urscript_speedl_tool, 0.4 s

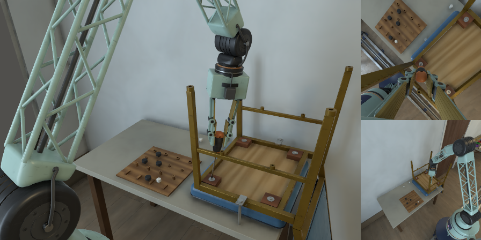R 107 523 897, -13 99 -3, 99 13 7, 31. Base. Camera 803, -2 44 90, 100 6 0

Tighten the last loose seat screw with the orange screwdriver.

speedl(in_tool([0.002, -0.010, 0.000, 0.03, -0.01, 1.53]), a=5)
rq_move(255)
set_base([0.000, 0.000, 0.000])
